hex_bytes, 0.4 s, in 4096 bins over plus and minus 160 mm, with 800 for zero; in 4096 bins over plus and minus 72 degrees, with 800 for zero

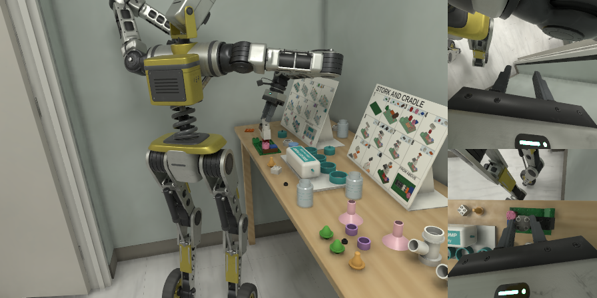R 148 408 1395, -42 89 -17, -38 0 93, 30. L -299 200 1464, -54 78 -31, -82 -39 42, 46. Base. Camera 552, -3 36 93, 100 9 0

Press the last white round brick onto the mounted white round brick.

7FA7F980C800800800D0F80080080080080080095C800800800
